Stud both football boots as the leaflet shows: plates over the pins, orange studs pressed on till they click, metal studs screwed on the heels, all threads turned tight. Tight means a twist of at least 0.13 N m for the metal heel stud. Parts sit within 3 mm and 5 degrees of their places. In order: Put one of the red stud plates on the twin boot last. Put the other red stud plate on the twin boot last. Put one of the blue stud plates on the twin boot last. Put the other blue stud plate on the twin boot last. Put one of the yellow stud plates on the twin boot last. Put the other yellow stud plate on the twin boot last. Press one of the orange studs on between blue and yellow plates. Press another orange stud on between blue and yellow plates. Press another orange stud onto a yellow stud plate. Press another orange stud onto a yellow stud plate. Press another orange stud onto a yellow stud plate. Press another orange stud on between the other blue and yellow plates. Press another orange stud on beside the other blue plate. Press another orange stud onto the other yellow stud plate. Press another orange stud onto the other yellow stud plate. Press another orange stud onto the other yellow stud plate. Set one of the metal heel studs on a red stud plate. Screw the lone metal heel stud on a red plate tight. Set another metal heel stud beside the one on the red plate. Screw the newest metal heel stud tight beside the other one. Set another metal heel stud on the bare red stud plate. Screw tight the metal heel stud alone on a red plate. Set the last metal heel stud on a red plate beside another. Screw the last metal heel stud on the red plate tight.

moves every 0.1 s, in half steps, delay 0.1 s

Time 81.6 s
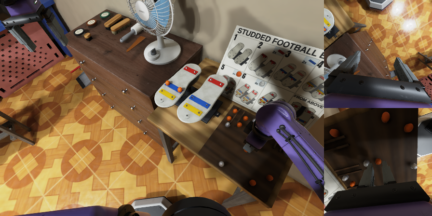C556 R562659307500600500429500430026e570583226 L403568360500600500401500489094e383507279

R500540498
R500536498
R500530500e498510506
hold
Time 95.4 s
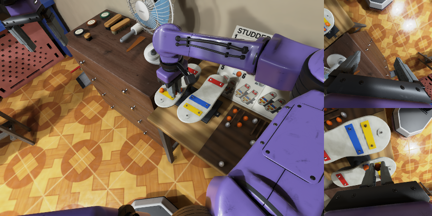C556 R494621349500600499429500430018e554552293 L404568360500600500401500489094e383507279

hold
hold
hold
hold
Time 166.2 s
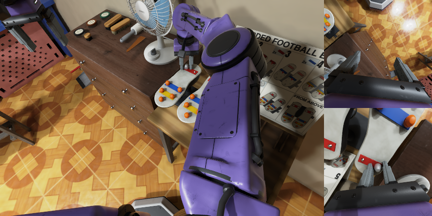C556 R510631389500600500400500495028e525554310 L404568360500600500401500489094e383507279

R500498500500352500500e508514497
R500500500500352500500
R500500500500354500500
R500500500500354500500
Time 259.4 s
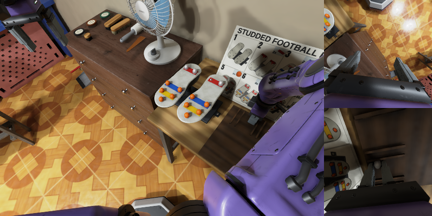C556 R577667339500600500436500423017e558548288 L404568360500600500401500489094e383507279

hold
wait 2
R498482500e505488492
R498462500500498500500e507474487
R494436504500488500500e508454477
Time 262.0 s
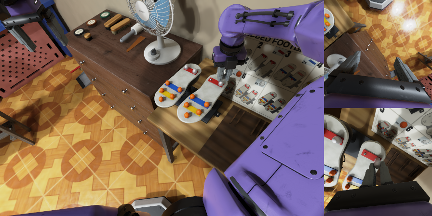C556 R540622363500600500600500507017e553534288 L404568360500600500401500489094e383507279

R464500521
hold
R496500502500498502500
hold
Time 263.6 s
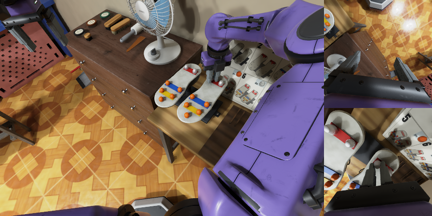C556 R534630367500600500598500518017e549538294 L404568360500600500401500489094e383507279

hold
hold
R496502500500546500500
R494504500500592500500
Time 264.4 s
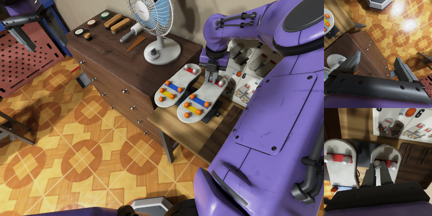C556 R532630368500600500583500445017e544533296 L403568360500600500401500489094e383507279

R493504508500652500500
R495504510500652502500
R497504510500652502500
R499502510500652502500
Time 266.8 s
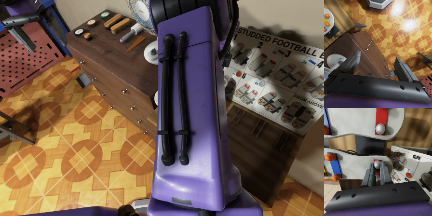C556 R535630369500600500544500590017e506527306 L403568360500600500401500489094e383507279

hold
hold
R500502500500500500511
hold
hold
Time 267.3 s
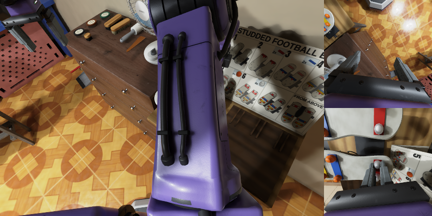C556 R535630369500600500545500589025e506527306 L404568360500600500401500489094e383507279

R500500500
R496498502500490500500
R490498505500474500500
R485498507500444500500
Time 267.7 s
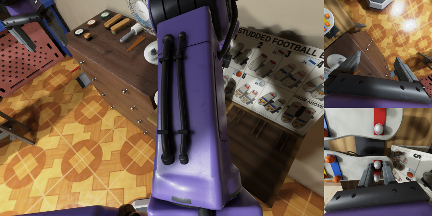C556 R535631369500600500543500590028e506527306 L404568360500600500401500489094e383507279

R490498505500408500500
R494498502500380500500
R498498500500364500500
R500500500500358500500
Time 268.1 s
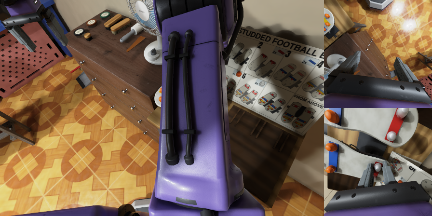C556 R533630370500600500505500600028e508527306 L403568360500600500401500489094e383507279

R500500500500354500500
R500500500500354500500
R500500500500354500500
R500498500500354500500
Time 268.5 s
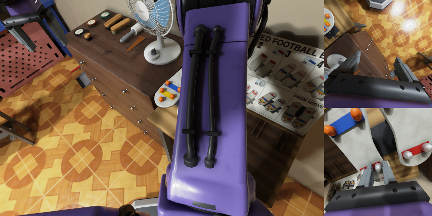C556 R533630369500600500426500567028e516525304 L404568360500600500401500489094e383507279

R500498500500354500500
R500498500500354500500
R500500500500354500500
R500500500500354500500
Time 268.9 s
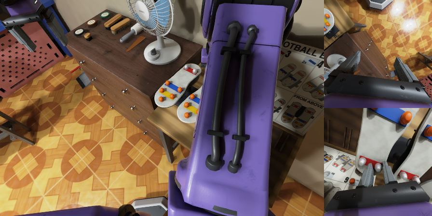C556 R533630369500600500400500494028e524526302 L404568360500600500401500489094e383507279

R500500500500354500500
R500500500500354500500
R500500500502354500500
R500500500502352500500
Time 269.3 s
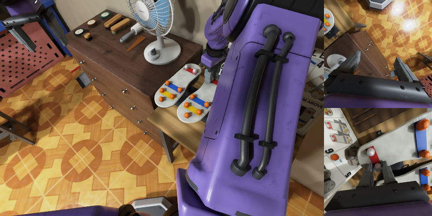C556 R533630370500600499435499424028e531528301 L404568360500600500401500489094e383507279

R500500500502354500500
R500500500500354498500
R500500498500354498500
R500500500500354498500
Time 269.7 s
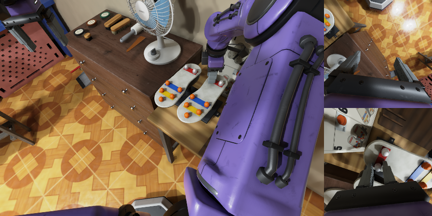C556 R533630370500600500500500400028e536530299 L404568360500600500401500489094e383507279

R500498500500354500500
R500498500500354500500
R500500500500354500500
R500500500500378500500
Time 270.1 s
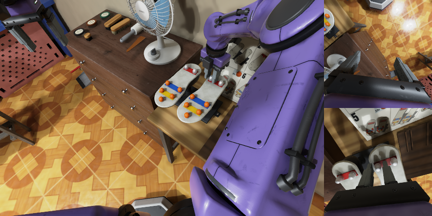C556 R533630370500600500572500430028e542534297 L404568360500600500401500489094e383507279

R500500500500420500500
hold
hold
R500498500500496500472
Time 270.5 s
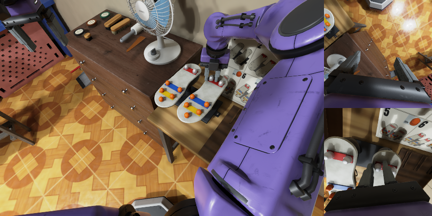C556 R533630370500600500598500478028e545537296 L404568360500600500401500489094e383507279

hold
hold
hold
R500500500502526500500
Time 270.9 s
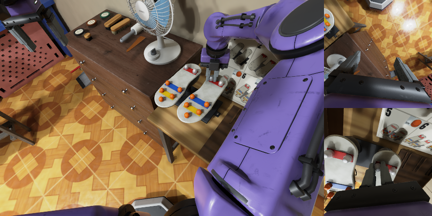C556 R533630370500600500598500479018e545537296 L403568360500600500401500489094e383507279

R500500500502568500500e492488501
R500500500500612500500
R500500500500636500500
R500500500500646500500
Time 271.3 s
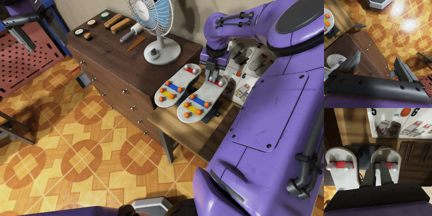C556 R533630370500600500577500437018e543534297 L404568360500600500401500489094e383507279

R500500500500650500500
R500500500500652500500
R500500500500652500500
R500500500500650500500
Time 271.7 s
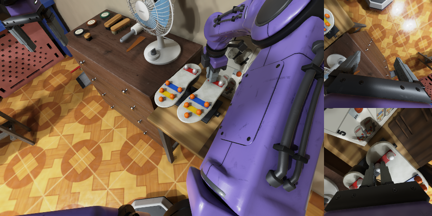C556 R533630370500600500506500400018e536530299 L404568360500600500401500489094e383507279

R500500500500650500500e459482511
R500500500500650500500
R500500500500652500500
R500500500500652500500
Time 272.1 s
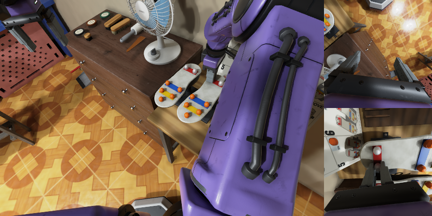C556 R533630370500600500431500428018e530527301 L404568360500600500401500489094e383507279

R500500500500652500500
R500500500500650500500
R500500498500650500500
R500500498500650500500
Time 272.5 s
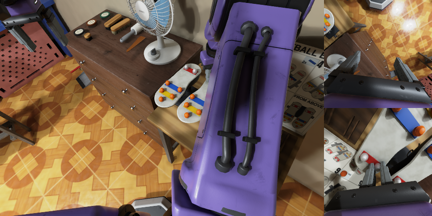C556 R533630370500600500400500502018e522525303 L404568360500600500401500489094e383507279

R500500500500650500500
R500500500500650500500
R500500500500650500500
R500500500500652500500
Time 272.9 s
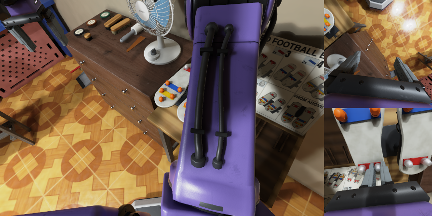C556 R533631369500600500426500568018e516525304 L404568360500600500401500489094e383507279

R500500500500652500500
R500500500500652500500
R500500500500650500500
R500500500500626500500
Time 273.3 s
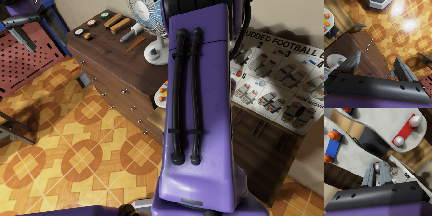C556 R533631370500600500500500600017e509527306 L404568360500600500401500489094e383507279

R500500500500582500500
hold
hold
hold
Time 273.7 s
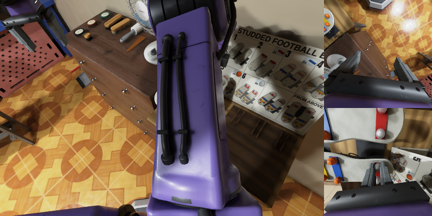C556 R533631370500600500544500590017e505528307 L404568360500600500401500489094e383507279

hold
R500498500500500500511
hold
hold
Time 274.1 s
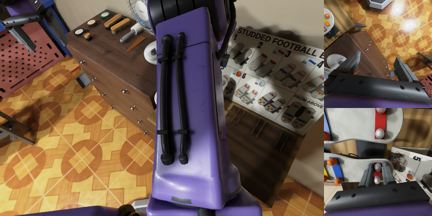C556 R533631370500600500545500589028e505528307 L404568360500600500401500489094e383507279

hold
R500500500500492500500
R500500500500454500500
R500500500500410498500
R500500500500374498500
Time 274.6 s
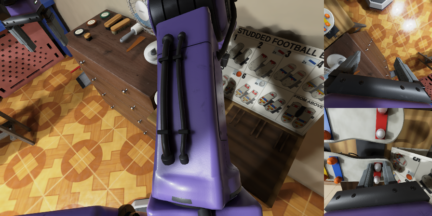C556 R533630370500600500534500594028e507527306 L403568360500600500401500489094e383507279

R500500498500358500500
R500500498500352500500
R500500500500350500500
R500500500500348500500
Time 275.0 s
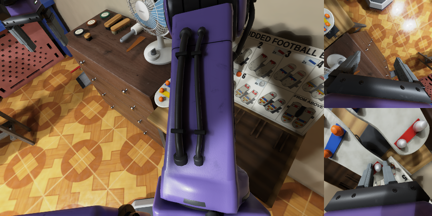C556 R533631369500600500470500595028e511526305 L403568360500600500401500489094e383507279

R500500500500348500500
R500498500500350500500
R500498500500350500500
R500498500500350500500
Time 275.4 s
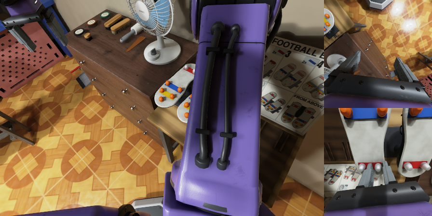C556 R533631369500600500405500533028e520525303 L404568360500600500401500489094e383507279

R500500500500348500500
R500500500500348498500
R500500500500350498500
R500500500500350498500
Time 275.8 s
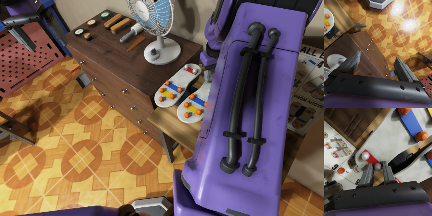C556 R533631370500600500408500461028e526526302 L404568360500600500401500489094e383507279

R500500500500350500500
R500500500500350500500
R500500500500350500500
R500500500500350500500
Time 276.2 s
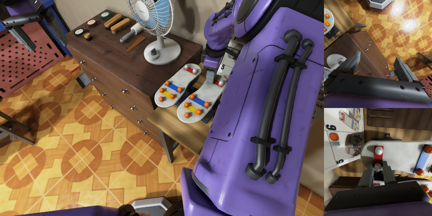C556 R533631370500600500475500403028e535529299 L404568360500600500401500489094e383507279

R500500498500348500500
R500498498500348500500
R500498500500350500500
R500500500500350500500
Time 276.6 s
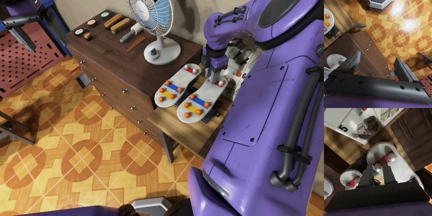C556 R533631369500600500546500411028e540532298 L404568360500600500401500489094e383507279

R502500500500358500500
R500500500502394500500
hold
hold
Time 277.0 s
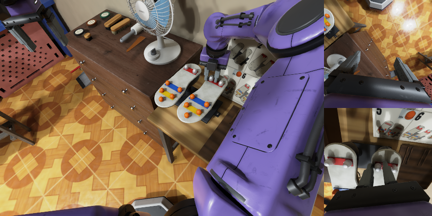C556 R533631369500600500596500473028e545537296 L404568360500600500401500489094e383507279

R500498500500492500472
hold
R500498500500500500500
hold
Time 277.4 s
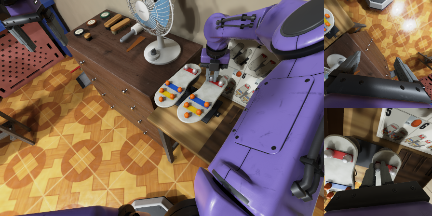C556 R533631369500600500598500479018e546537296 L403568360500600500401500489094e383507279

R500498500500508500500
R500500500500546500500
R500500500500592500500
R500500500500626500500e475478508
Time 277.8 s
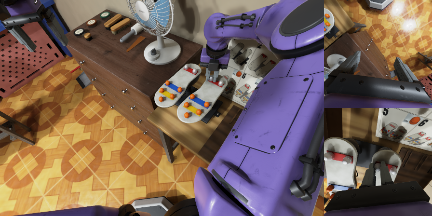C556 R533631369500600500592500461018e544536296 L404568360500600500401500489094e383507279

R500500500500644500500
R500500500500648500500
R500500500500650500500
R500500500500652500500
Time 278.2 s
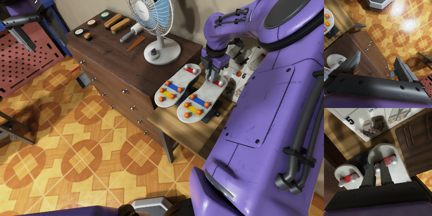C556 R533631369500600500537500407018e539532298 L404568360500600500401500489094e383507279

R500500500500652500500
R500500500500652500500
R500500500500650500500
R500500498500650500500
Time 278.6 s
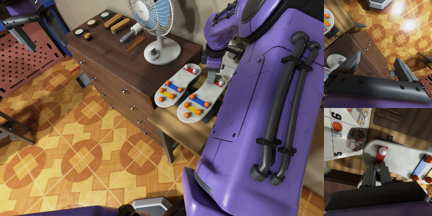C556 R533631370500600500465500406018e534529300 L404568360500600500401500489094e383507279

R500500498500650500500
R500500498500652500500
R500500498500652500500
R500500498500652500500
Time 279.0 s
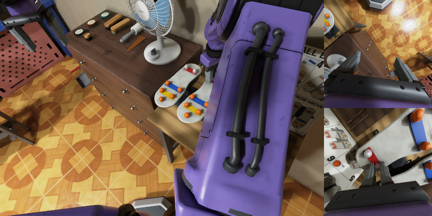C556 R533631370500600501404500472018e524526302 L404568360500600500401500489094e383507279

R500498498500650500500
R500498498500650500500
R500498498500650502500
R500500498500650502500
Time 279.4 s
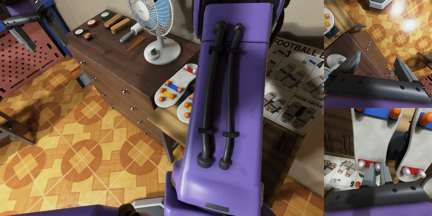C556 R533631370500600500409500542018e518525304 L404568360500600500401500489094e383507279

R500500498500650502500
R498498498500650500500
R498498498500652500500
R498498500500652500500
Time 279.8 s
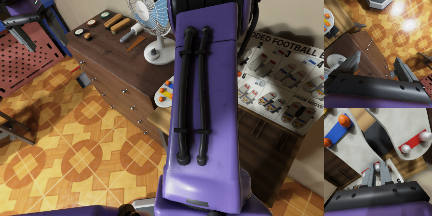C556 R533631370500600500479500598018e509526306 L404568360500600500401500489094e383507279

R498498500500644500500
R498498500500604500500
R498498500500560500500
hold
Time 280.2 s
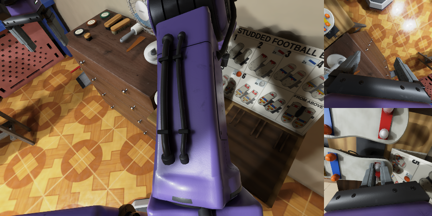C556 R533631369500600500542500591018e505528307 L404568360500600500401500489094e383507279

hold
hold
hold
R500498500500500500510
hold
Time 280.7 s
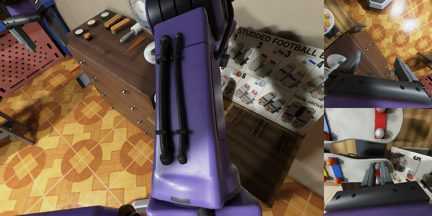C556 R533631369500600500545500589018e504528307 L404568360500600500401500489094e383507279

hold
hold
R500500498500476500500
R500502498500432500500
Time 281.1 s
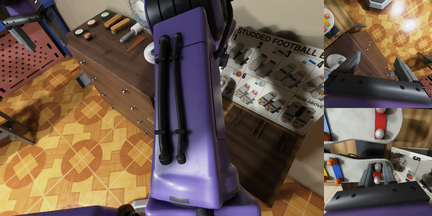C556 R533631370500600500545500589028e505528307 L403568360500600500401500489094e383507279

R500500500500388500500
R500500500500362500500
R500500500500352500500
R500500500500350500500
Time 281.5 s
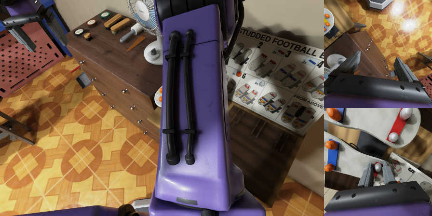C556 R533631369500600500489500599028e510526306 L403568360500600500401500489094e383507279

R500500500500350500500
R500498500500350498500
R500498500500350498500
R500498500500350498500
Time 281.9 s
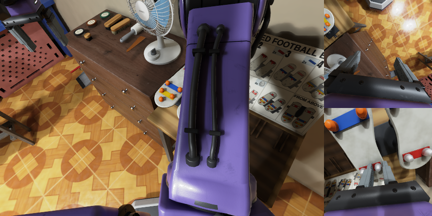C556 R533631369500600500420500560028e517525304 L404568360500600500401500489094e383507279

R500500500500350500500
R500500500500350500500
R500500500500348500500
R500500500500348500500
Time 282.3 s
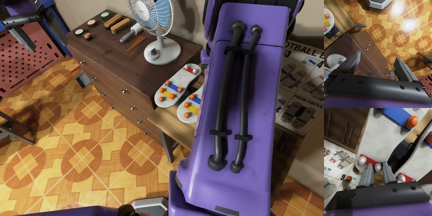C556 R533631369500600500402500482028e525526302 L404568360500600500401500489094e383507279

R500500500500348498500
R500498500500350498500
R500500500500350498500
R500500500500350500500
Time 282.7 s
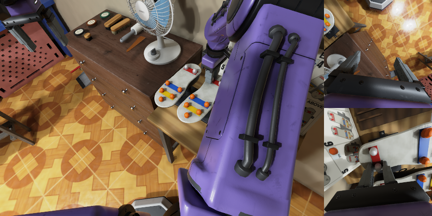C556 R533631370500600500439500421028e530527301 L404568360500600500401500489094e383507279

R500500500500350500500
R500500500500350500500
R500500500500350500500
R500498500500348500500
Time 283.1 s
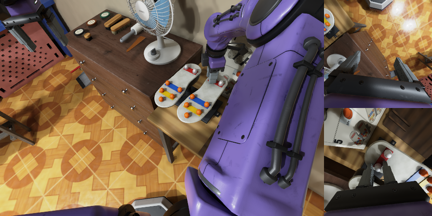C556 R533631370500600500516500401028e537531299 L404568360500600500401500489094e383507279

R500498500500348500500
R500500500500350500500
R500500500502374500500
R500500500502418500500
